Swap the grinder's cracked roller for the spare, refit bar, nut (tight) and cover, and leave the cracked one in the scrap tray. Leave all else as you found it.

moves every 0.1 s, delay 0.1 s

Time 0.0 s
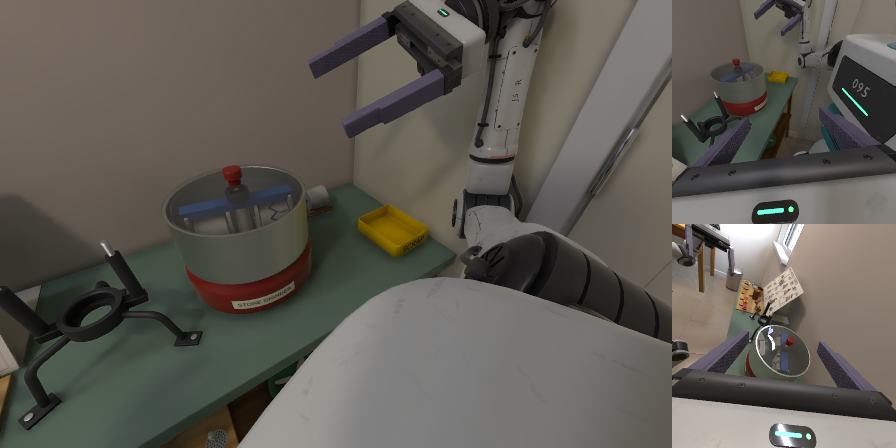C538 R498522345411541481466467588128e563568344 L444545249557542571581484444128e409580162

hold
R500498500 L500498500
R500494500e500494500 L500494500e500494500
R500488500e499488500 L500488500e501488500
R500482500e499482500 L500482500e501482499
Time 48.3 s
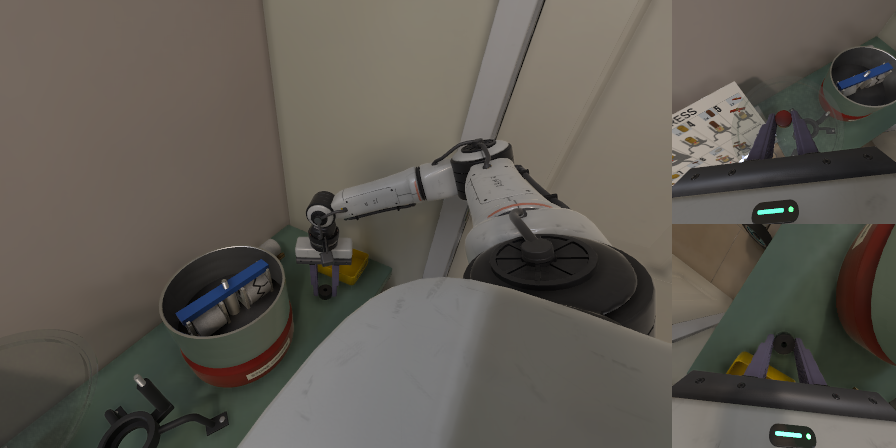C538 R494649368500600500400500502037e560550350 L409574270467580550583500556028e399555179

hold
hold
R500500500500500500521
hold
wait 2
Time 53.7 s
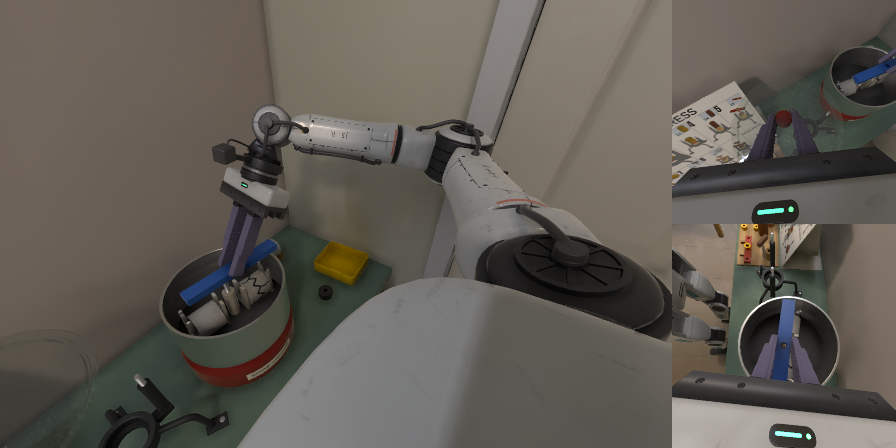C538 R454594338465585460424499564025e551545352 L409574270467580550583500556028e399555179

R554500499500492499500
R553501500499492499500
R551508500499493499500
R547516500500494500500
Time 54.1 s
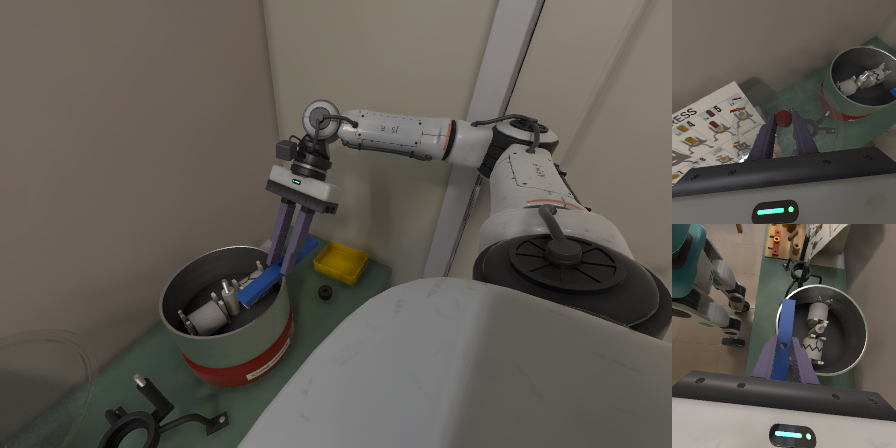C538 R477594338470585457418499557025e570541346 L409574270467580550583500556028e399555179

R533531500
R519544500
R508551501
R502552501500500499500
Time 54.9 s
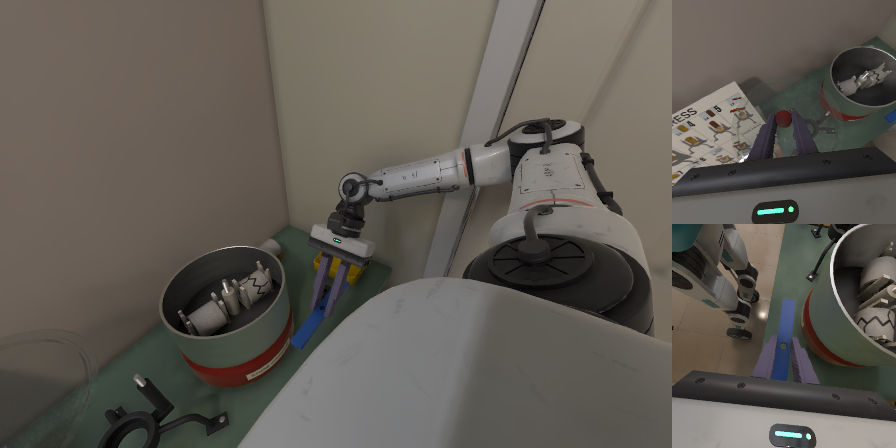C538 R493629337473584454414500552025e575541343 L409574270467580550583500556028e399555179

R500534500
R500524500
R500517501
R500513500
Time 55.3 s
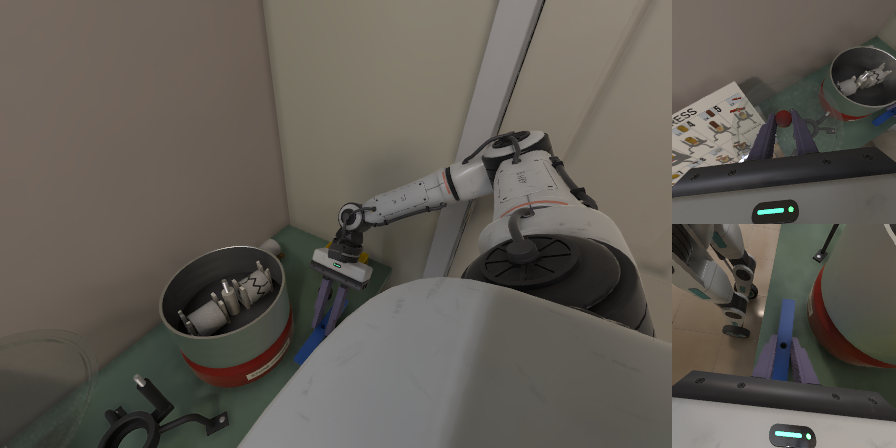C538 R493645338472585454415500552025e570546346 L409574270467580550583500556028e399555179

R500507500
hold
hold
R500501500500500500540
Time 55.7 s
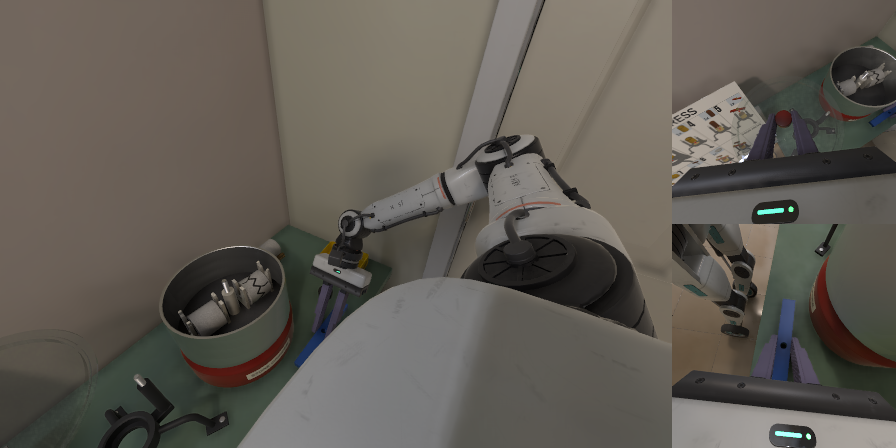C538 R493648338472585455415500552025e569548347 L409574270467580550583500556028e399555179

R500501500500500500540
R500501500500500500540
R500501500500500500540
R500501500500500500540
R500499500500500500521
hold
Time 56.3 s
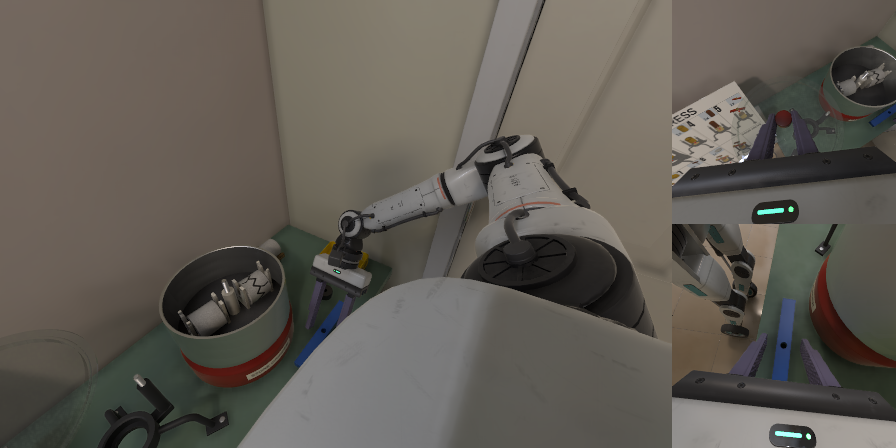C538 R493649338472585455415500552065e569548346 L409574270467580550583500556028e399555179

hold
R500500500
hold
R500494500
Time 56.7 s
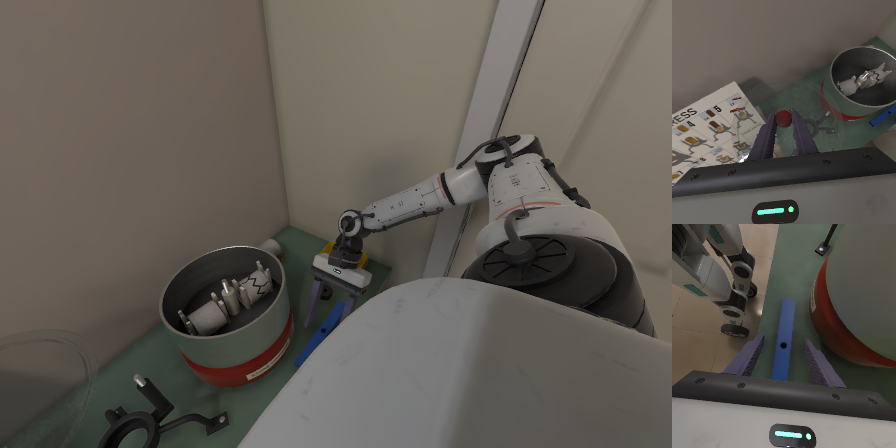C538 R493648338472585455415500552072e569548346 L409574270467580550583500556028e399555179

R500484500
R500470500
R500457500
R500450500502500500500
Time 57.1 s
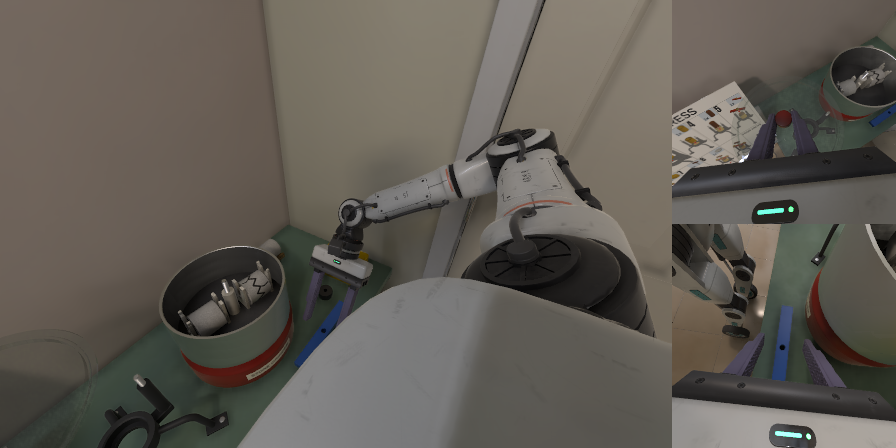C538 R493639338472585455415500552072e571545345 L409574270467580550583500556028e399555179

R500448501505502499500
R500448502507503499500e520490487 Le500500499
R500447503509504499500
R495449504512505499500
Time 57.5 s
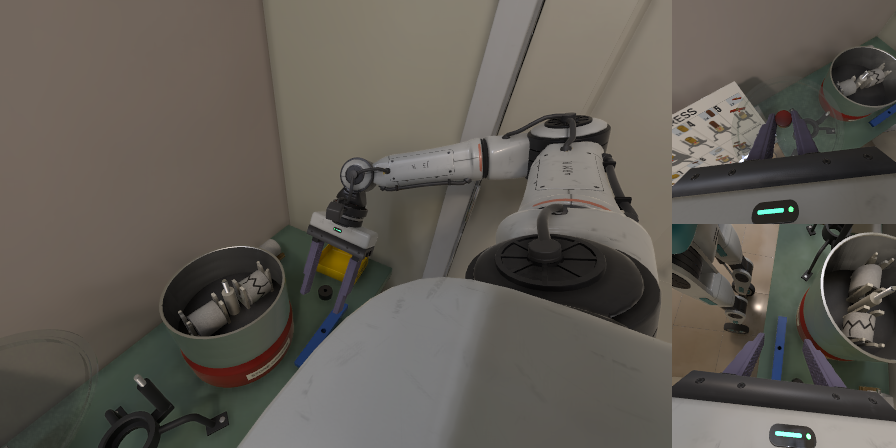C538 R493616339471589464417496555072e580539340 L409574270467580550583500556028e399555179

R488454504515506498500
R476462505516507498500
R465474506516507498500
R455486507515506499500
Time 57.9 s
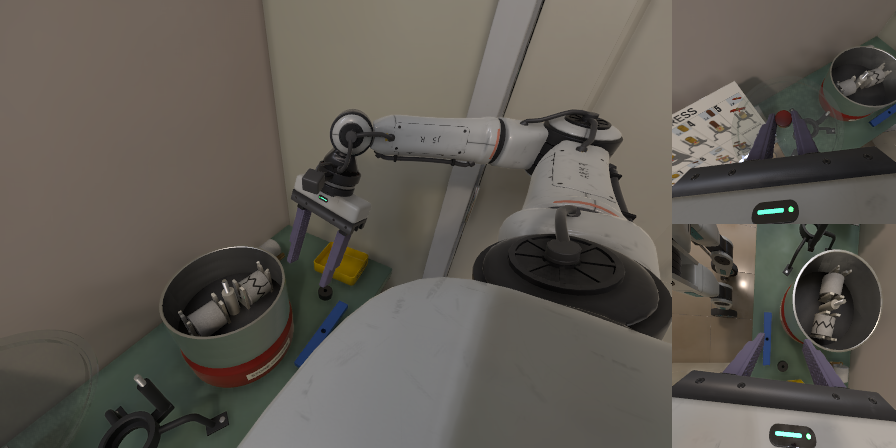C538 R485597341472595488422484560072e581538340 L409574270467580550583500556028e398555179

R449494506514506499500
R450506507514506499500
R457520508514506500500
R469534509512505500500
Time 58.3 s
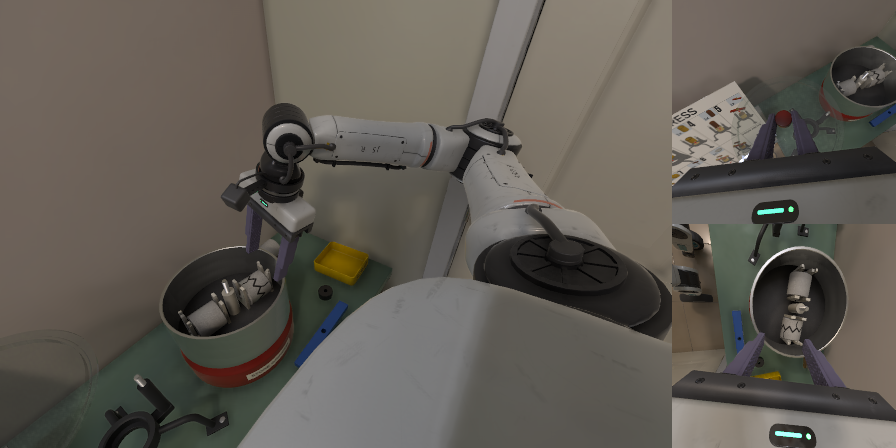C538 R464597344473596512427472562072e558544351 L409574270467580550583500556028e399555179

R482544509508503500500
R490545509504502500500
R494537508e497508500
R495528506
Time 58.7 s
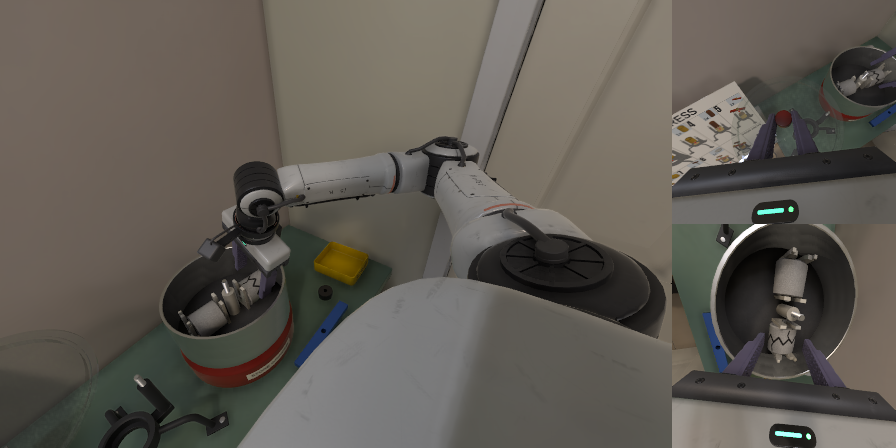C538 R456614347475594523430466563072e546551352 L409574270467580550583500556028e399555179

R496521505
R498514503
R499506502
hold
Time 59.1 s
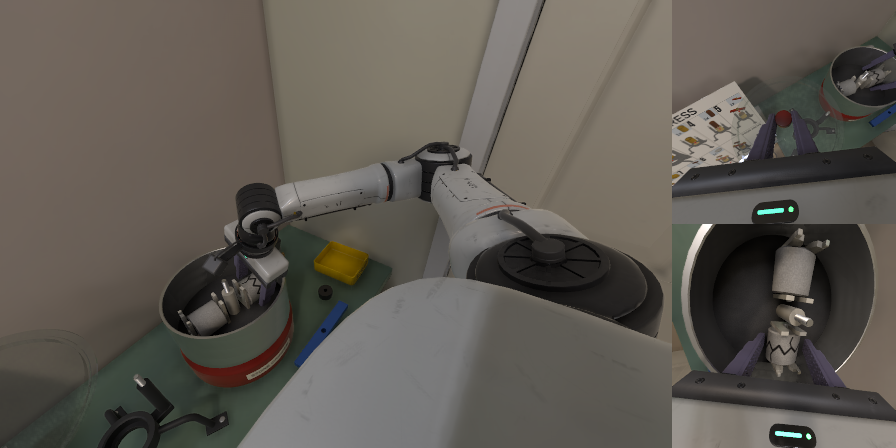C538 R455622349474594523430466563072e545553352 L409573270467580550583500556028e399555179

hold
R501500500500500500460
R501500500500500500460
R500500500500500500460
R500500500500500500460
R500500500500500500490
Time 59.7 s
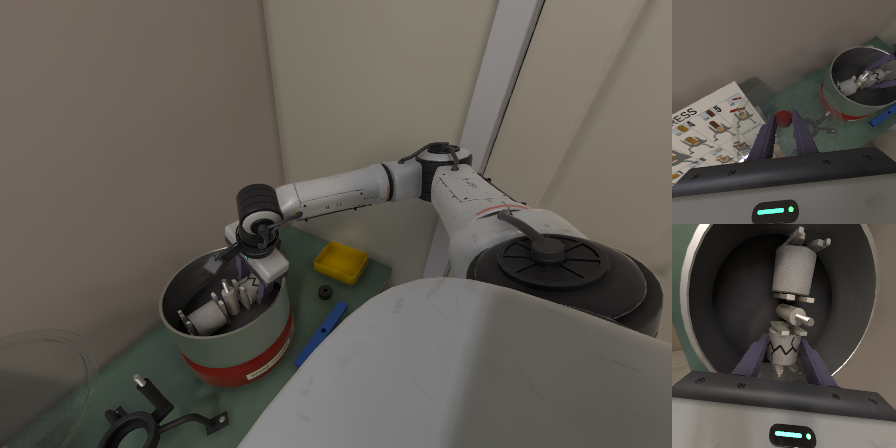C538 R455622349474594523430466563055e545553352 L409573270467580550583500556028e399555179

R500500500500500500490
R500498500500500500490
R500490500
R499479500
R500472500
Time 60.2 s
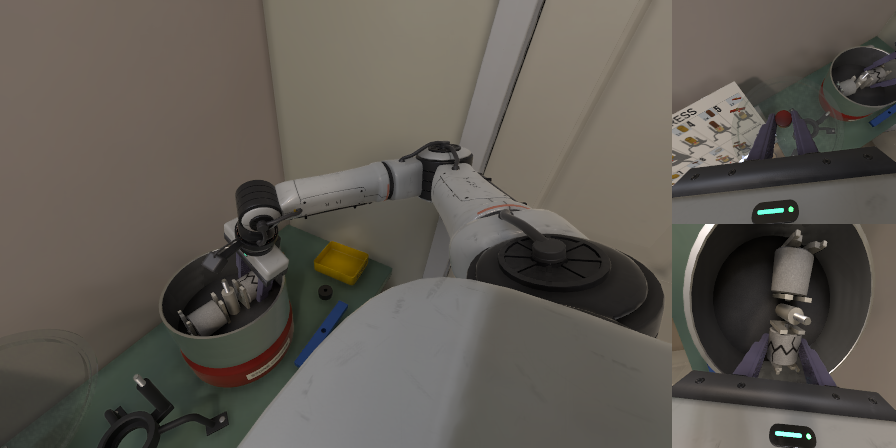C538 R455619349475594522430466563055e545553352 L409574270467580550583500556028e399555179

R500468500
R500461500
R502455502
R513460512
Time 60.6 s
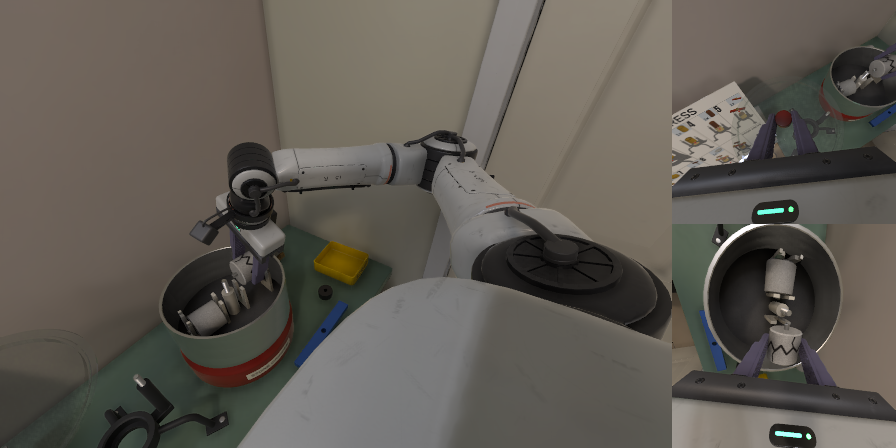C538 R455604349474594522430466563055e545549353 L409574270467580550583500556028e399555179

R525471523500499500500
R533485532500498501500
R537497536
R539502537501498500500
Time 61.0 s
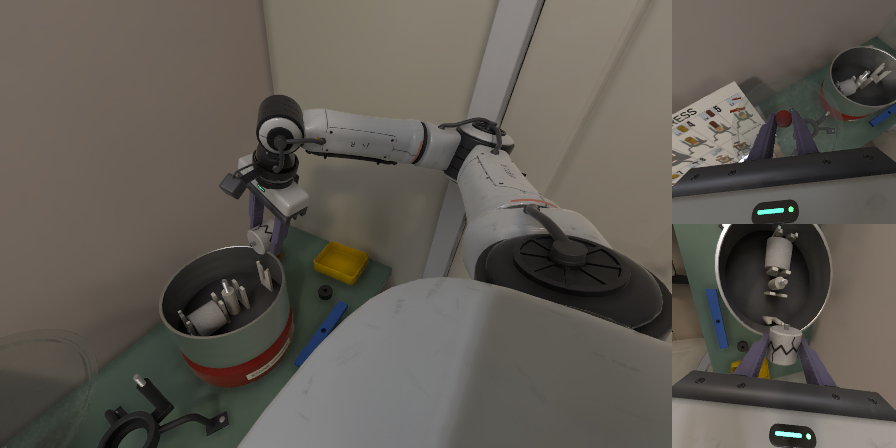C538 R466594360473594522429465561055e555544351 L409573270467580550583500556028e399555179

R539501537
R539501537500498499500
R539502537500498499500
R539503537501498500500
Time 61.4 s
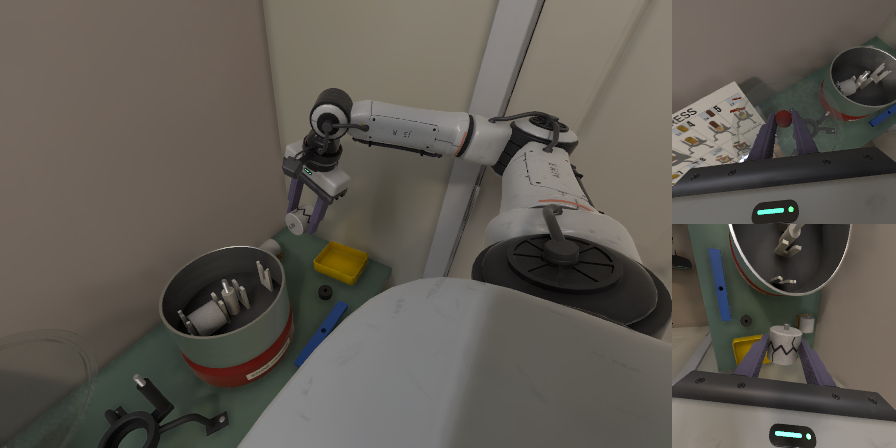C538 R483595377473594521427466559055e572540345 L409573270467580550583500556028e399555179

R538506536501498500500
R535517533500498500500
R529529528500497499500
R519541518501497499500e504501498
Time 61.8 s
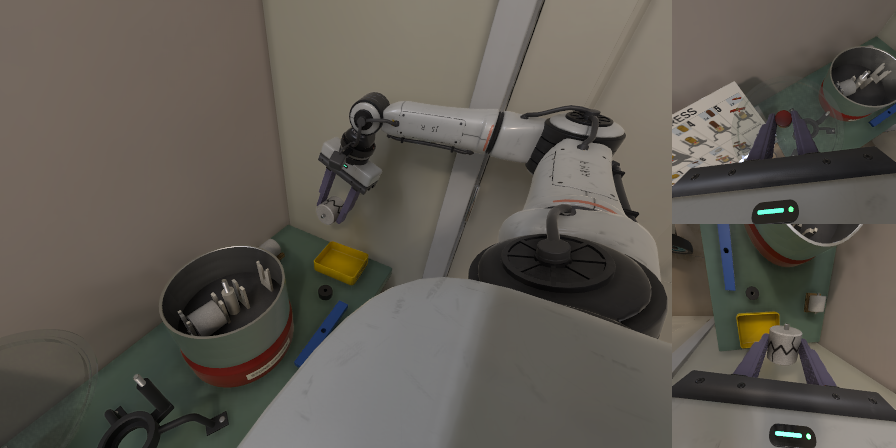C538 R499600392472594520425466557055e581537339 L409573270467580550583500556028e398555179

R510548509501498500500e500504501
R503552503501498500500
R501553500
R500550499500499500500
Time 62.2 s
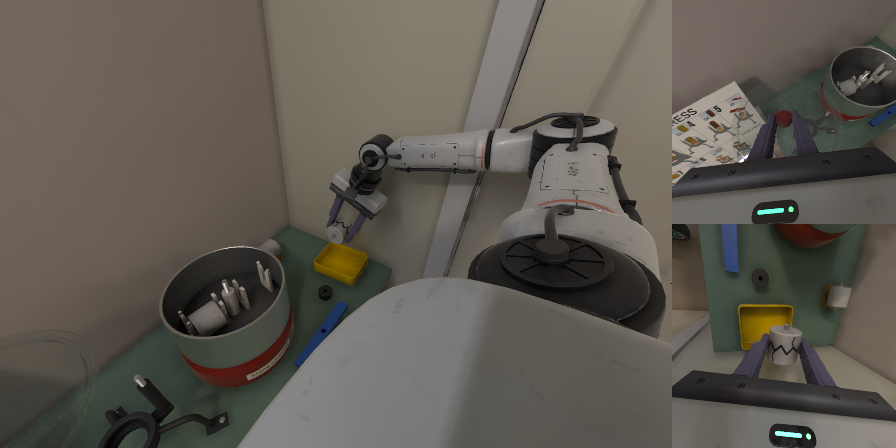C538 R503622396472594520423466553055e581538340 L409574270467580550583500556028e399555179

R499545499
R500535499
R500525499
R500517500
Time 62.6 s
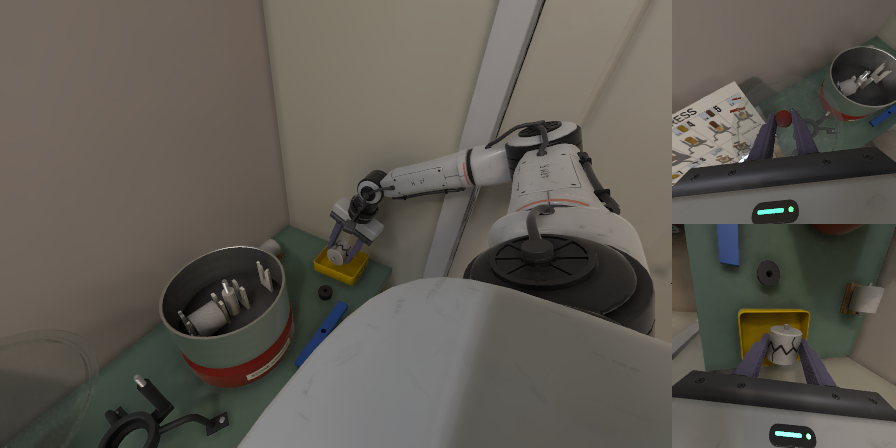C538 R503640395472594519423466553055e576541343 L409574270467580550583500556028e399555179

R500513500
R500507500
hold
hold
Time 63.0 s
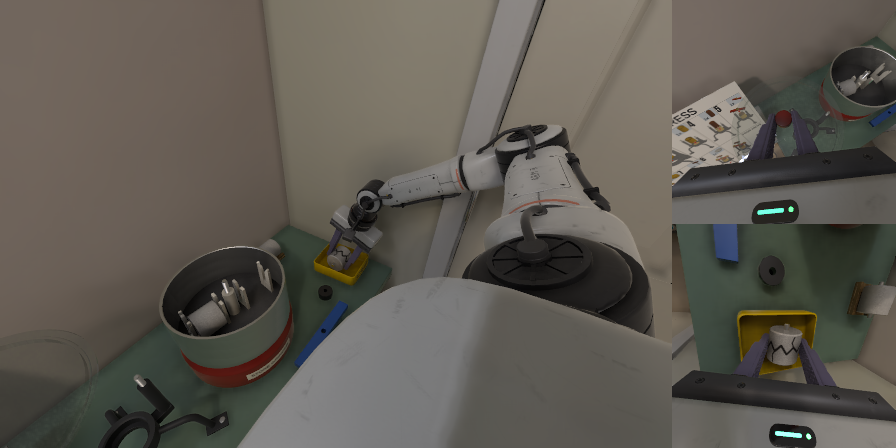C538 R503645396471594520423465553055e574543344 L409574270467580550583500556028e399555179

R501500499500500500517
hold
R500500500
hold
hold
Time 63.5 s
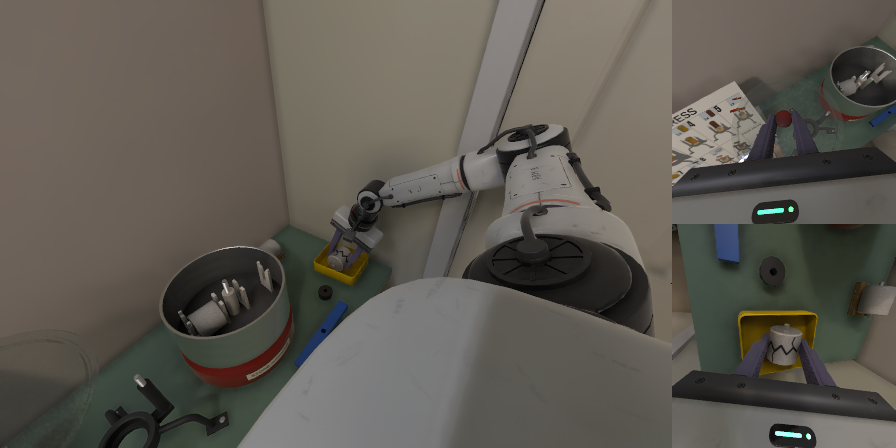C538 R503645396471594520423465553061e574543344 L409574270467580550583500556028e399555179

R500500500
R502495499
R505485497
R507471495
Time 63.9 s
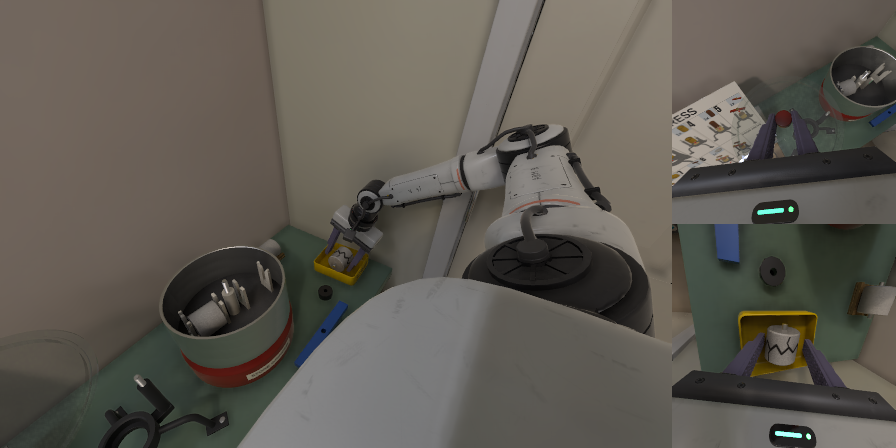C538 R503644395471594520423465553072e574543344 L409574270467580550583500556028e399555179

R508460492
R497460494499499500500
R476470499499499499500
R458483504499499498500
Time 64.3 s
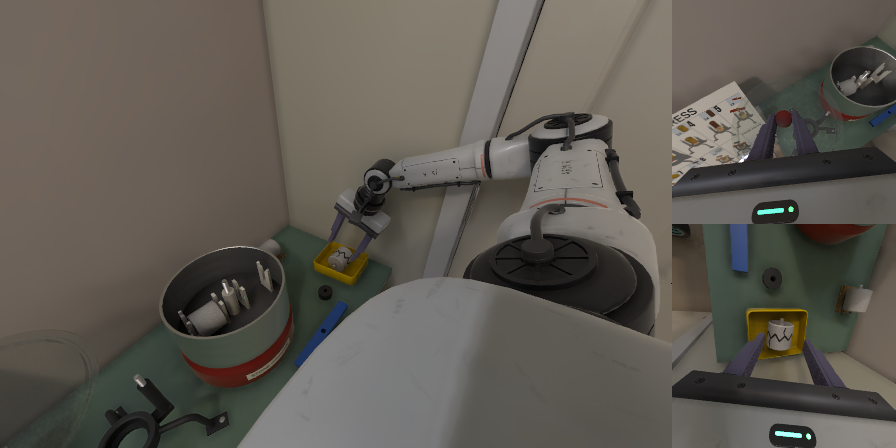C538 R505629393471594520423465553072e581538340 L409574270467580550583500556028e398555179

R449493506498499498500
R447497508498499498500
R448499508499499498500
R448499508499499498500e450512515
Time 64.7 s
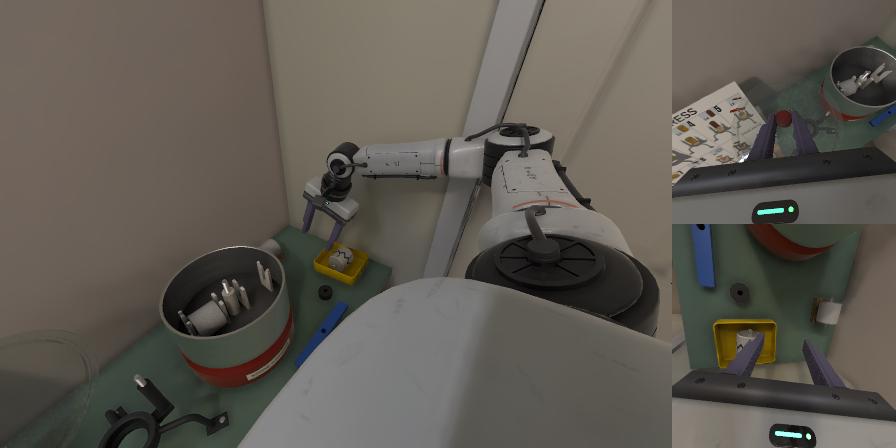C538 R484624395474595516421469552072e566545348 L409574270467580550583500556028e399555179

R448499508499499498500
R451500508500499498500
R457506507
R468510506500500499500
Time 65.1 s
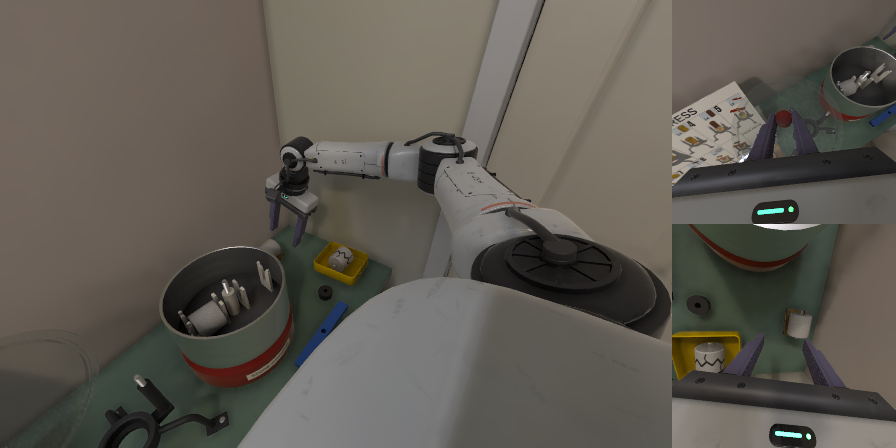C538 R462624398477596514419473552072e543550353 L409574270467580550583500556028e399555179

R483515504
R493513503
hold
hold
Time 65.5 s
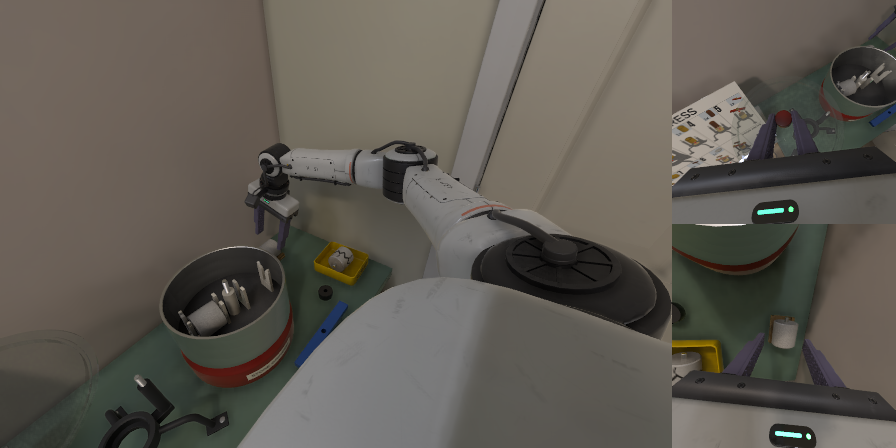C538 R453630400478597514418474552072e531553352 L409574270467580550583500556028e399555179

hold
R498510502
R495521503
R494527504
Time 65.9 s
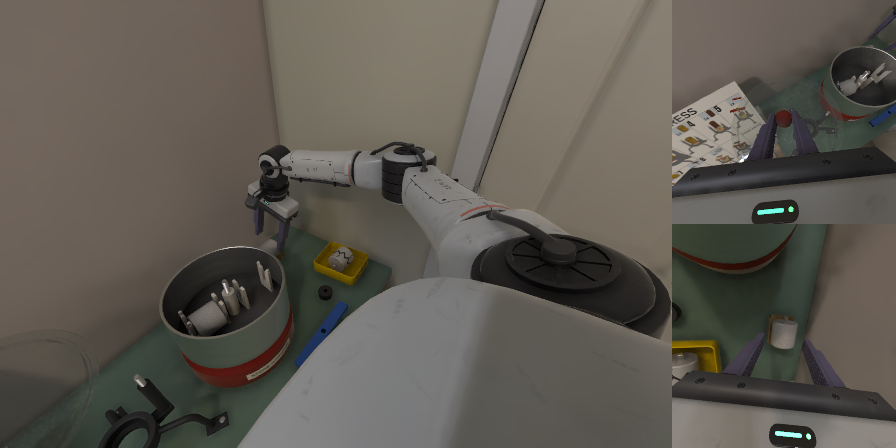C538 R452631401478596514418474552072e530554352 L409574270467580550583500556028e398555179

R494527504
R495522503
R496516502
R498508502
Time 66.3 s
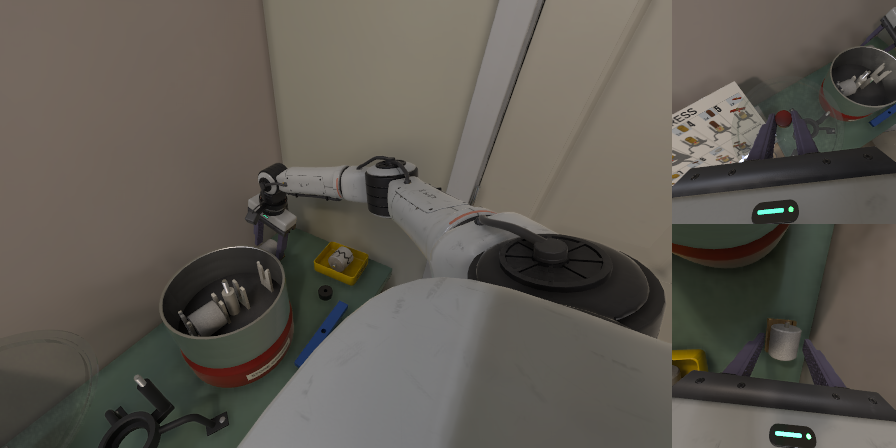C538 R450642402478597514418474552072e524559350 L409574270467580550583500556028e399555179

hold
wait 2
R500500500500500500460
R500500500500500500460
R500500500500500500460
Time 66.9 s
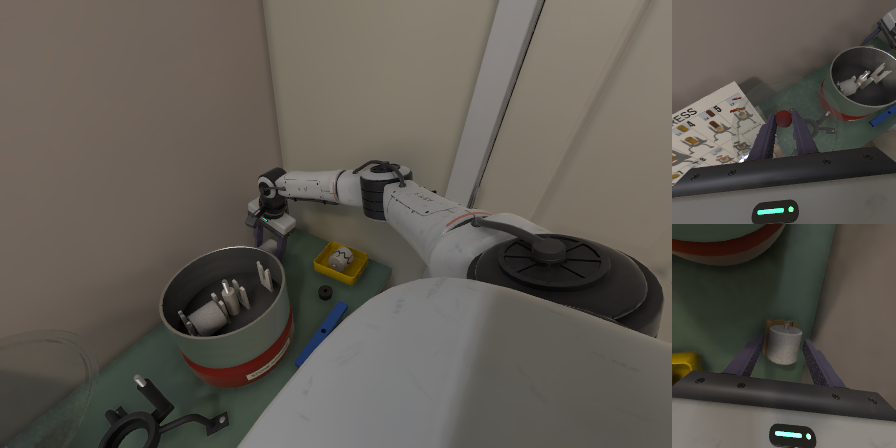C538 R449644403478596514418474552072e522560350 L409574270467580550583500556028e399555179

R500500500500500500460
R500500500500500500490
R500500500500500500490
R500494500500500500490
R500484500
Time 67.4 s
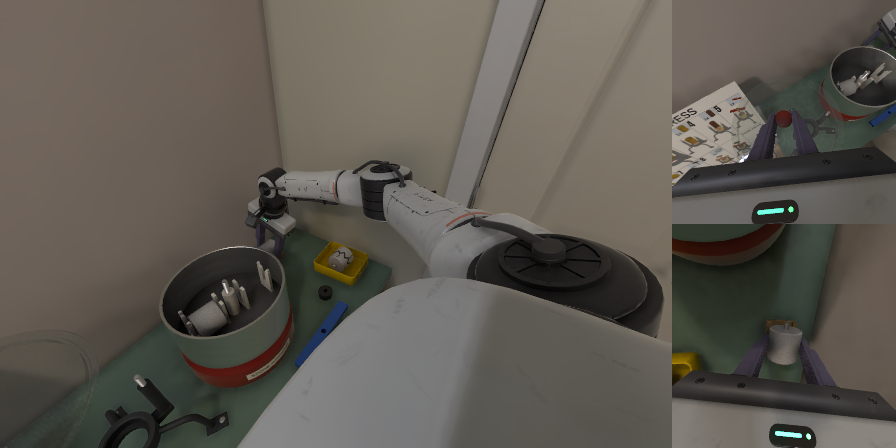C538 R449644403478597514418474552055e522560350 L409574270467580550583500556028e399555179

R500470500
R500457500500501501500
R500449500
R500447500500502501500
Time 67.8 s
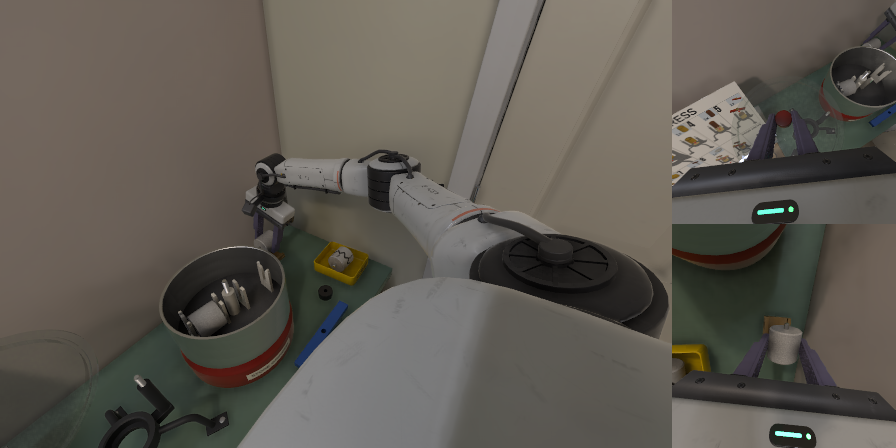C538 R449633403478596514419473552055e526555351 L409574270467580550583500556028e399555179

R499447500501502501500
R500446500501502501500
R500448495501502501500
R502451487501503501500
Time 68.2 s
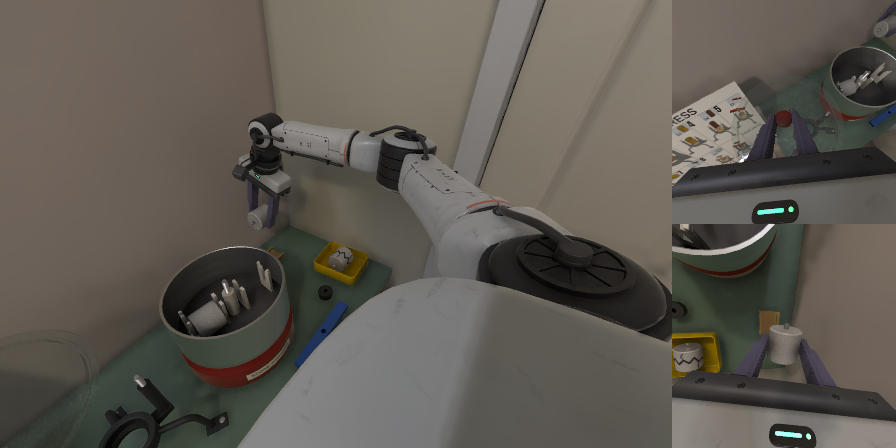C538 R449610403477596516421472554055e529547353 L409574270467580550583500556028e399555179

R502462474501503501500
R504477461501503501500
R505490452500503501500e525495501
R506497448500503502500
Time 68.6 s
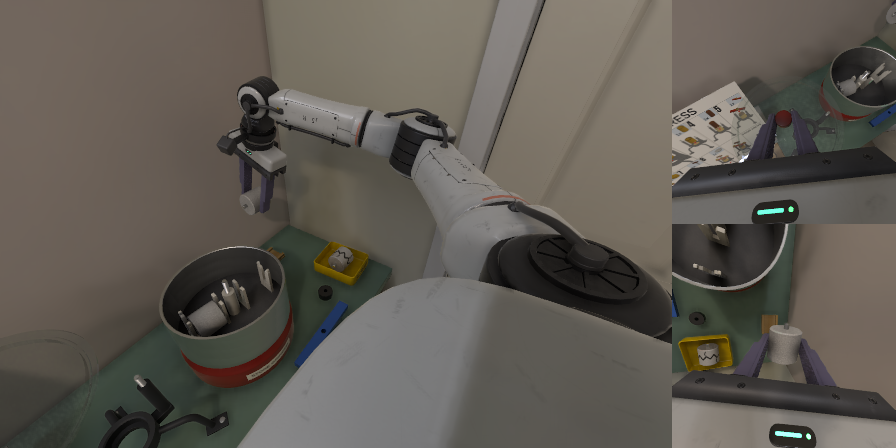C538 R450594392476595519424469557055e536542354 L409574270467580550583500556028e399555179

R505500447500502501500
R505501446500502501500
R505501447499502501500
R506502447499502501500
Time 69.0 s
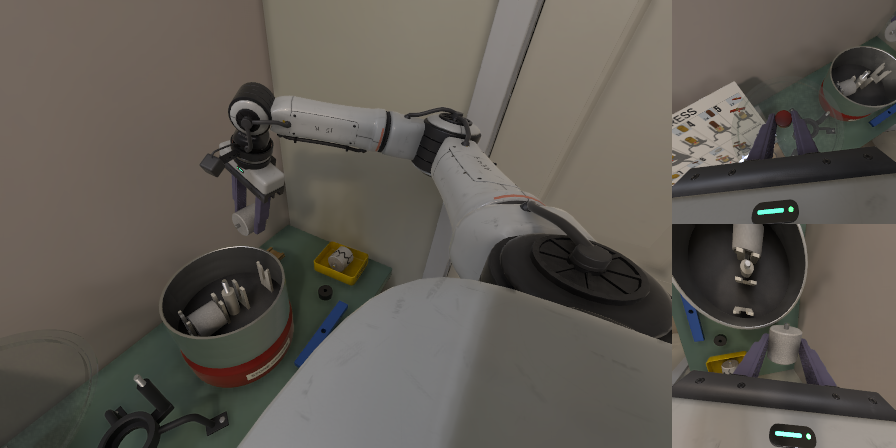C538 R453593370475594522427467559055e544541353 L409574270467580550583500556028e399555179

R505509454500502501500
R503522468
R501528482499501500500
R500524493
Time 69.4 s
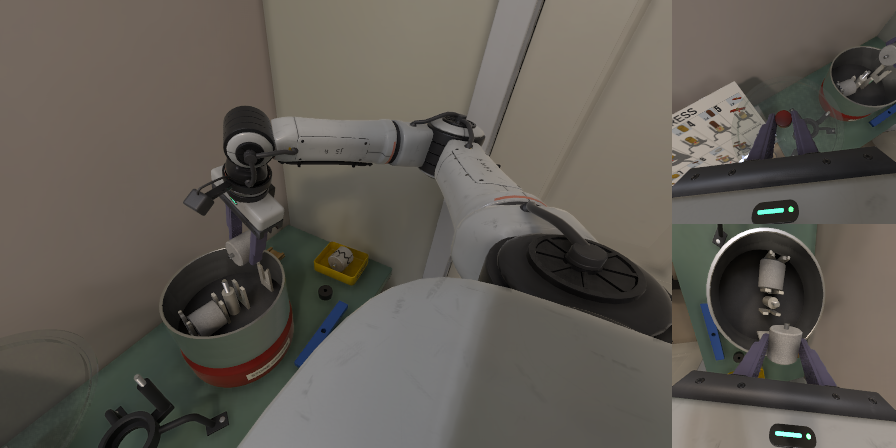C538 R455597351474594523429465561055e545543353 L409574270467580550583500556028e399555179

R500514499
R501506500
R500500500
hold
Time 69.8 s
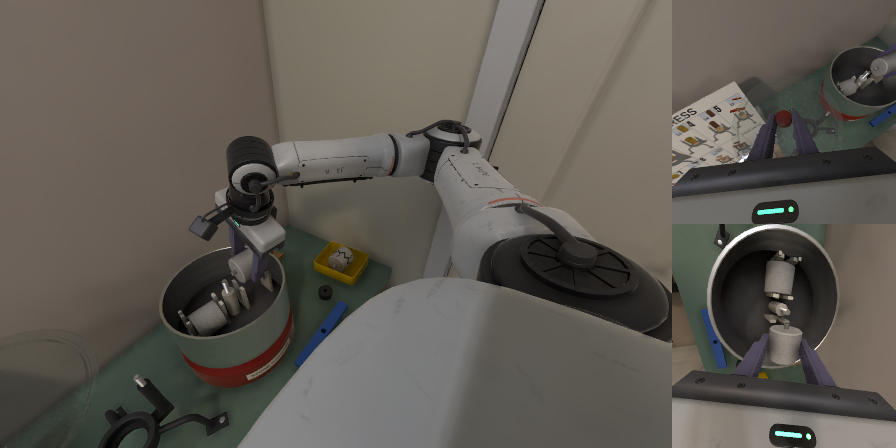C538 R455605349474594522429466562055e545545353 L409574270467580550583500556028e399555179

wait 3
R500501500
R500504500
R501506500
R501505500
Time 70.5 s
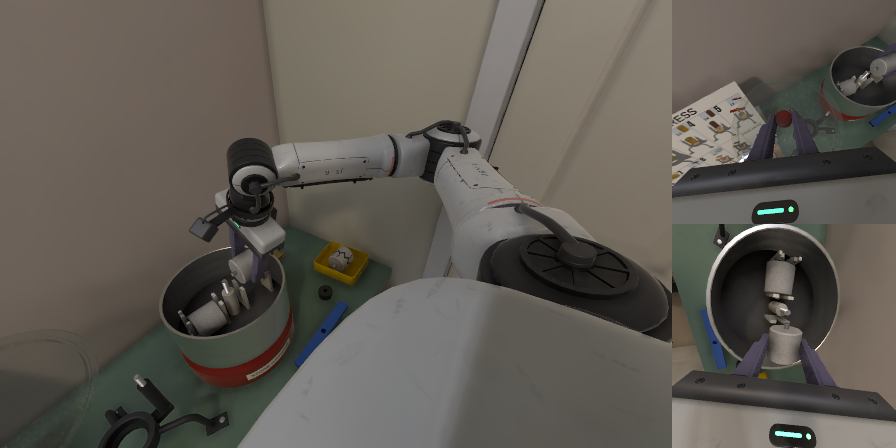C538 R455605349474594522429466562055e545545353 L409574270467580550583500556028e399555179

R500505500
R500505500
R500505500
R500505500
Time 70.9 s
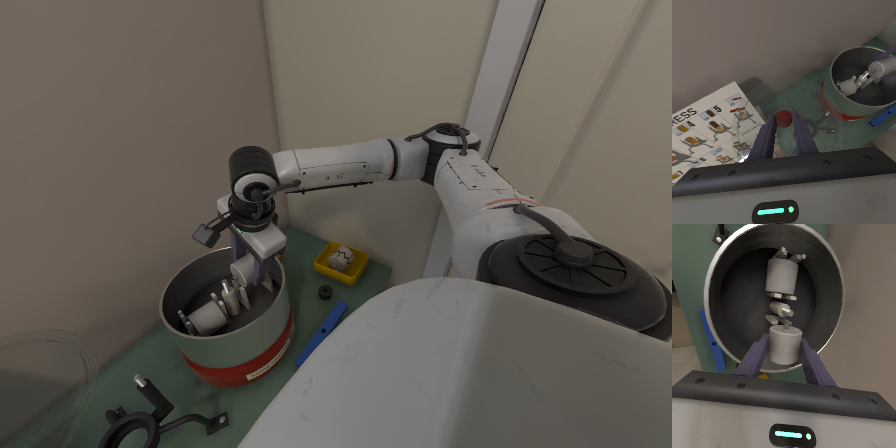C538 R455608349474594522429466562055e545546353 L409574270467580550583500556028e399555179

R500505500
R501505499
R501505499
R500504500
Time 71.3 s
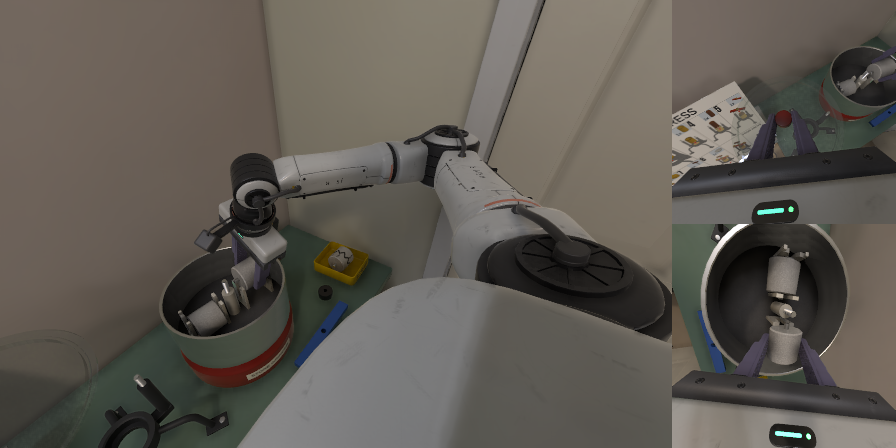C538 R455611349474594522429466562055e545547353 L409574270467580550583500556028e399555179

R500504500
R500505500
R500505500
R500505500
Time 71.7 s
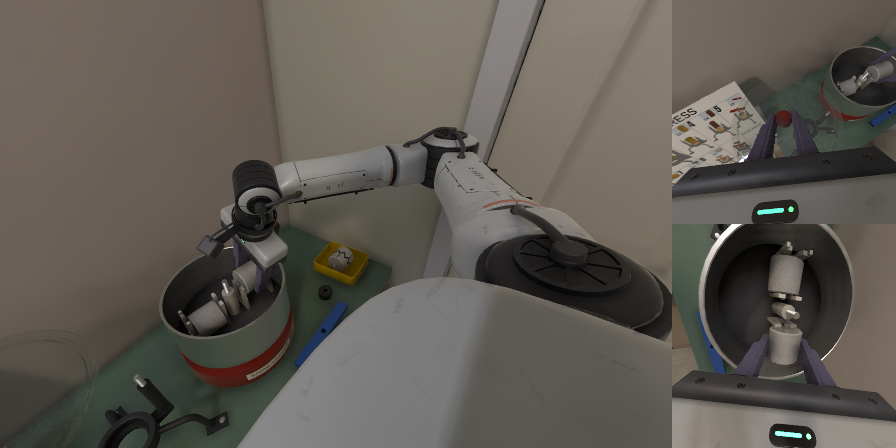C538 R455613349474594522429466562055e545547353 L409574270467580550583500556028e399555179

R500505499
R500505499
R500504500
R500505500e499499500
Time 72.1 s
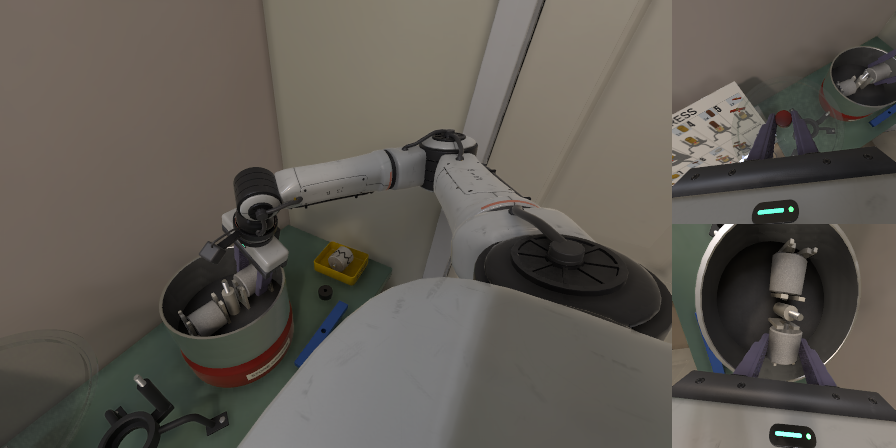C538 R455616349474594522429466562055e545548353 L409574270467580550583500556028e399555179

R500505500e498499500
R500504500e500500500
R500504499
R501505499
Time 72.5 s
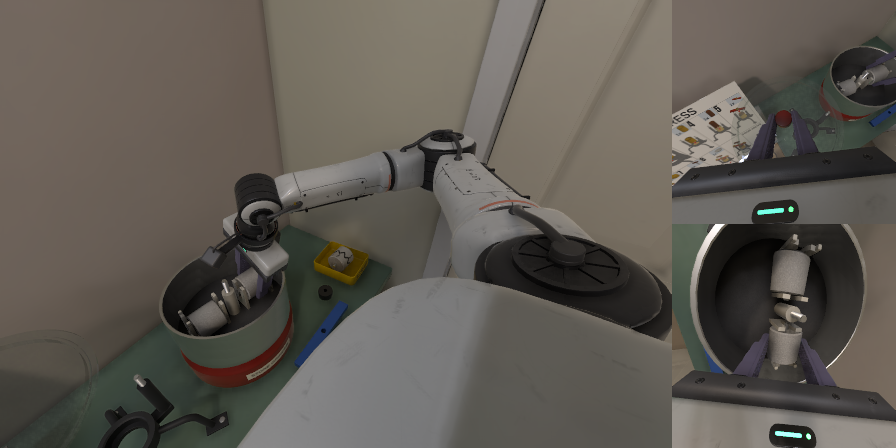C538 R455618349474594522429466562055e545548353 L409574270467580550583500556028e399555179

R500505500
R500505500
R500505500
R500505500
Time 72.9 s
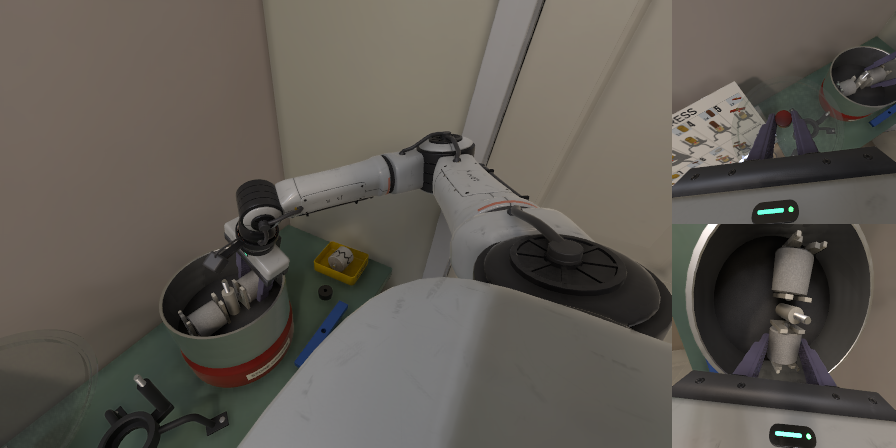C538 R455621349474594522429466562055e545549353 L409574270467580550583500556028e399555179

R500504500
hold
hold
R500499500500500500500
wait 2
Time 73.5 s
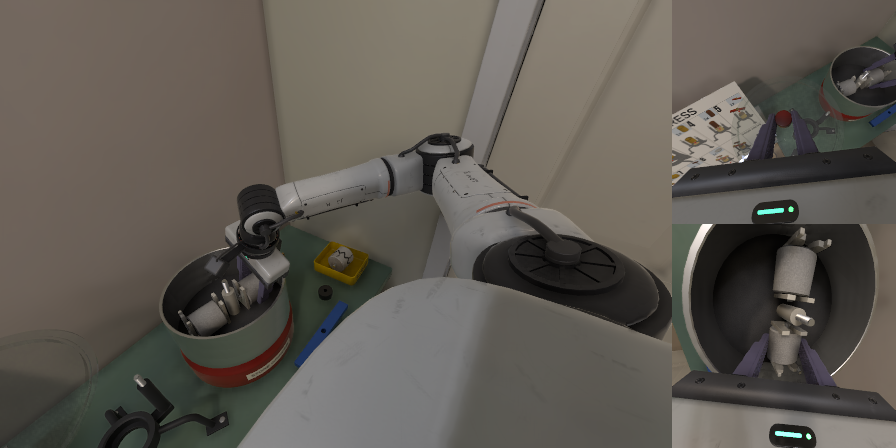C538 R455622349474594523430466562055e545549353 L409574270467580550583500556028e399555179

hold
R500500500500500500513
hold
hold
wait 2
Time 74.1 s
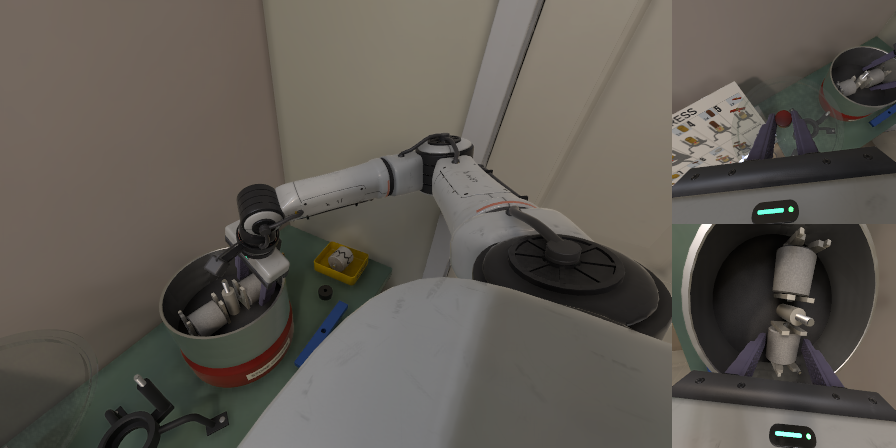C538 R455622349474594523430466562068e545549353 L409574270467580550583500556028e399555179

R502494498
R505484496
R508471493
R511461490499500500500
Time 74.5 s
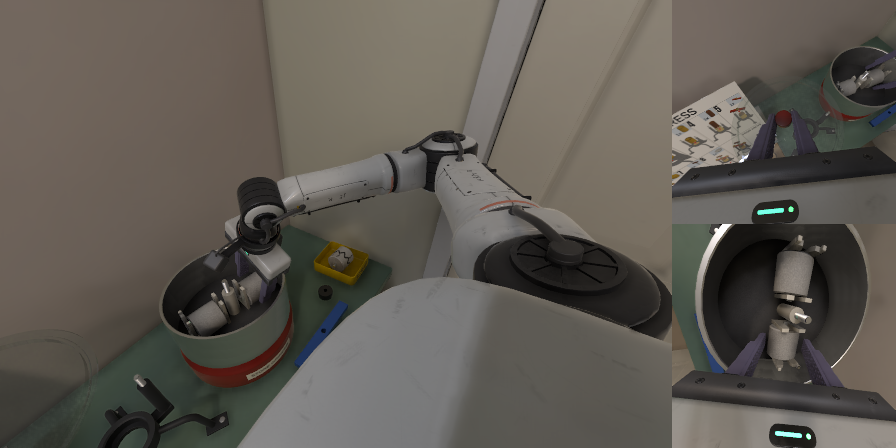C538 R456617348474594523430465562068e546548353 L409574270467580550583500556028e399555179

R513454490495499500500
R515453490491497500500
R526464491488495500500
R541481492487494500500
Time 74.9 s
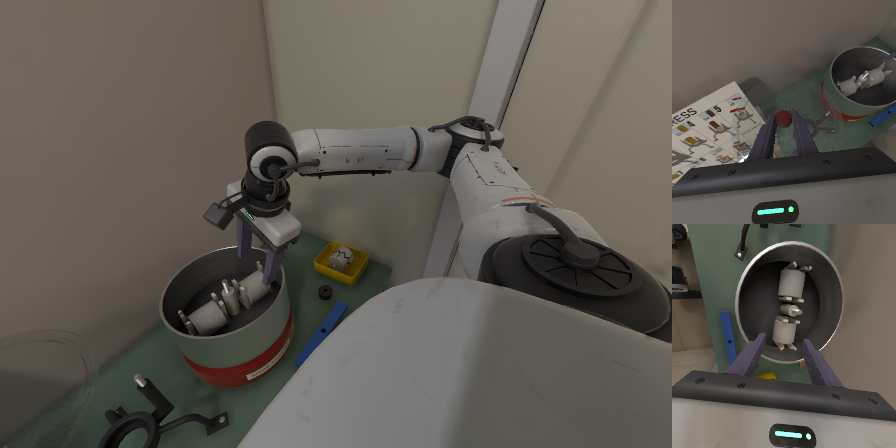C538 R463598344473595513428470563068e552543352 L409574270467580550583500556028e399555179

R550495493485493501500
R550502493484493501500
R544512494483494501500
R535522494483494501500
